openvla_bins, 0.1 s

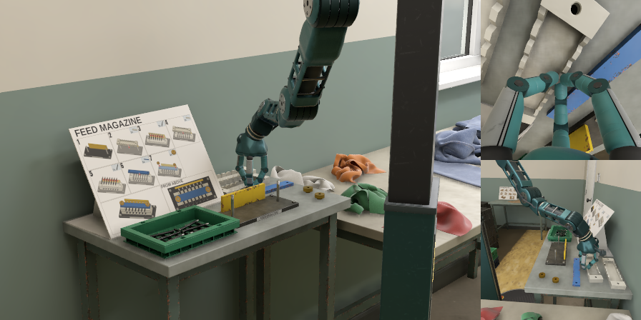R 34 72 2328, 0 96 27, 77 17 -61, 2, tips 0 -12 152, 7 4 151, -7 4 151. Base. Camera 707, 0 -96 -27

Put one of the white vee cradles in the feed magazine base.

129 125 127 128 128 128 31 128 128 128 128 127 128 127 128 128 128 128 128
